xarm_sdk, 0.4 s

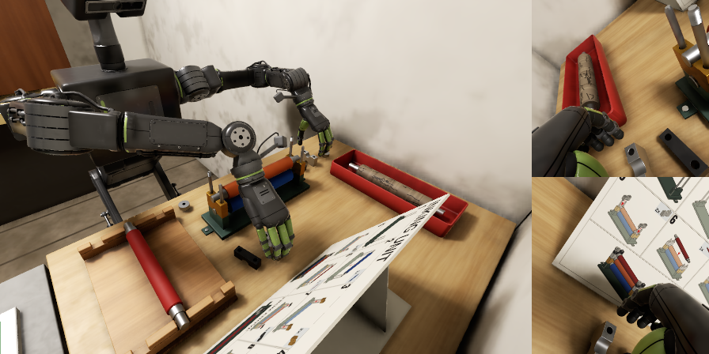R 601 79 877, 0 0 -100, 100 -8 0, 74, tips 15 2 125, 21 91 126, 4 91 126, -13 92 122, -26 90 109. L 405 444 880, -1 0 -100, -100 -7 1, 74, tips 15 -2 124, 21 -91 125, 4 -91 125, -13 -92 122, -27 -92 108. Base. Camera 867 -193 1321, -59 55 -60, 67 75 3
right.set_servo_cartesian([601.4, 78.8, 877.3, 179.8, 0.0, 85.5])
right.set_gripper_position(659)
right.move_thumb(14.9, 2.0, 124.5)
right.move_index(21.2, 91.4, 125.7)
right.move_middle(3.5, 91.3, 125.5)
right.move_ring(-12.7, 91.9, 121.7)
right.move_little(-26.4, 89.8, 108.9)
left.set_servo_cartesian([405.1, 443.9, 880.3, 179.3, 0.0, -86.2])
left.set_gripper_position(659)
left.move_thumb(15.0, -1.9, 124.4)
left.move_index(21.3, -91.3, 125.5)
left.move_middle(3.6, -91.3, 125.3)
left.move_ring(-12.9, -92.0, 121.8)
left.move_little(-27.3, -92.2, 108.1)
base.move(0.0, 0.0, 0.0)

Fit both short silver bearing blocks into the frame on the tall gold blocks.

right.set_servo_cartesian([599.8, 78.9, 863.7, 179.8, 0.0, 84.6])
right.set_gripper_position(658)
right.move_thumb(14.9, 1.9, 124.5)
right.move_index(21.2, 91.7, 125.7)
right.move_middle(3.6, 91.6, 125.5)
right.move_ring(-12.6, 91.5, 121.7)
right.move_little(-27.3, 93.4, 107.2)
left.set_servo_cartesian([404.7, 443.1, 866.9, 179.2, 0.0, -86.2])
left.set_gripper_position(663)
left.move_thumb(14.9, -2.2, 124.4)
left.move_index(21.2, -90.7, 125.4)
left.move_middle(3.6, -90.9, 125.3)
left.move_ring(-12.8, -91.6, 121.8)
left.move_little(-27.7, -93.2, 108.1)
